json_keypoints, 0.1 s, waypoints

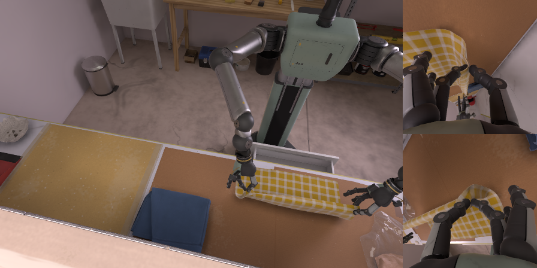R 731 -201 994, 35 25 -90, -32 -87 -37, 0, tips 0 -8 146, 23 78 145, 0 9 148, -23 78 145. L 725 240 996, 35 -44 -83, 92 2 38, 0, tips 0 7 145, 23 -77 145, 0 -9 148, -23 -77 145. Base. Camera 1230 -285 1979, -59 -14 -79, -23 97 1
{"right": {"points": [689.0, -231.2, 1101.9, 734.0, -192.3, 997.2, 727.6, -209.8, 989.9], "thumb": [0.0, -7.7, 146.4], "index": [23.0, 77.6, 145.5], "middle": [0.0, 8.7, 147.9], "ring": [-23.0, 77.6, 145.4]}, "left": {"points": [683.0, 292.8, 1095.6, 733.9, 240.1, 1000.1, 715.4, 239.8, 992.5], "thumb": [0.0, 6.7, 145.0], "index": [23.0, -76.6, 145.2], "middle": [0.0, -8.6, 148.2], "ring": [-23.0, -77.2, 144.9]}, "base": [0.0, 0.0, 0.000]}

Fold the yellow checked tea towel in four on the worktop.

{"right": {"points": [673.3, -232.1, 1106.0, 714.6, -196.0, 998.8, 708.3, -213.8, 992.3], "thumb": [0.0, 20.3, 129.4], "index": [23.0, 76.5, 145.8], "middle": [0.0, -30.2, 122.0], "ring": [-23.0, 76.1, 145.7]}, "left": {"points": [666.1, 291.9, 1099.0, 712.7, 238.6, 1001.6, 693.9, 238.2, 994.8], "thumb": [0.0, -17.3, 131.0], "index": [23.0, -77.7, 145.2], "middle": [0.0, 30.4, 122.2], "ring": [-23.0, -77.3, 144.8]}, "base": [-0.2, 0.3, 0.000]}
